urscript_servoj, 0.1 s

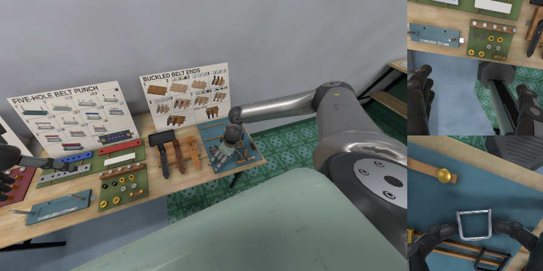R joints 76 56 -108 113 -64 -18 35, 404 -277 10, 0 1 -100, -33 94 1, 49, tips 0 -34 130, 23 102 129, 0 33 131, -23 102 129. L joints 153 61 -136 128 -83 28 -123, 399 338 347, 0 0 -100, 0 -100 0, 126, tips 0 76 145, 23 -74 147, 0 -74 147, -23 -74 147. Torso joints 791. Base. Head -22 54. Camera 122 -27 708, 54 -22 -81, -37 -93 0
servoj([1.3190, 0.9730, -1.8917, 1.9695, -1.1148, -0.3228, 0.6079]) # right
rq_move(156) # right
set_thumb([0.000, -0.034, 0.130]) # right
set_index([0.023, 0.102, 0.129]) # right
set_middle([0.000, 0.033, 0.131]) # right
set_ring([-0.023, 0.102, 0.129]) # right
servoj([2.6627, 1.0577, -2.3742, 2.2277, -1.4538, 0.4892, -2.1487]) # left
rq_move(0) # left
set_thumb([0.000, 0.076, 0.145]) # left
set_index([0.023, -0.074, 0.147]) # left
set_middle([0.000, -0.074, 0.147]) # left
set_ring([-0.023, -0.074, 0.147]) # left
set_torso([0.791])
set_base([0.000, 0.000, 0.0000])
set_head([-0.3837, 0.9427])

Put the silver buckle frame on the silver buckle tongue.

servoj([1.3182, 0.9732, -1.8919, 1.9694, -1.1137, -0.3225, 0.6064]) # right
rq_move(174) # right
set_thumb([0.000, -0.029, 0.129]) # right
set_middle([0.000, 0.028, 0.130]) # right
set_ring([-0.023, 0.102, 0.130]) # right
set_base([0.000, 0.000, 0.0004])
set_head([-0.3813, 0.9440])
